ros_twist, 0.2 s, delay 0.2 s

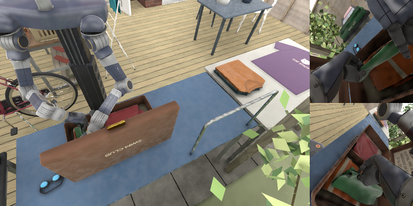R 359 65 908, 13 3 -99, -41 91 -2, 1, tips 14 36 124, 19 55 125, 2 49 126, -12 47 122, -28 87 110. L 510 134 909, 13 5 -99, -40 91 0, 0, tips 16 -40 124, 22 -55 125, 3 -49 127, -13 -47 122, -27 -49 109. Base. Camera 897 463 1806, -61 5 -79, 5 100 2

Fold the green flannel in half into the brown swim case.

right_twist: {linear: {x: -0.020, y: 0.036, z: -0.052}, angular: {x: 0.03, y: 0.03, z: -0.04}}
right_gripper: {position: 0.000}
right_thumb: {thumb_x: 0.000, thumb_y: 0.000, thumb_z: 0.000}
right_index: {index_x: 0.000, index_y: 0.000, index_z: 0.000}
right_middle: {middle_x: 0.000, middle_y: 0.000, middle_z: 0.000}
right_ring: {ring_x: 0.000, ring_y: 0.000, ring_z: 0.000}
right_little: {little_x: 0.000, little_y: 0.000, little_z: 0.000}
left_twist: {linear: {x: -0.017, y: 0.038, z: -0.053}, angular: {x: 0.00, y: 0.00, z: 0.00}}
left_gripper: {position: 0.000}
left_thumb: {thumb_x: 0.000, thumb_y: 0.000, thumb_z: 0.000}
left_index: {index_x: 0.000, index_y: 0.000, index_z: 0.000}
left_middle: {middle_x: 0.000, middle_y: 0.000, middle_z: 0.000}
left_ring: {ring_x: 0.000, ring_y: 0.000, ring_z: 0.000}
left_little: {little_x: 0.000, little_y: 0.000, little_z: 0.000}
cmd_vel: {linear: {x: 0.000, y: 0.000}, angular: {z: 0.00}}
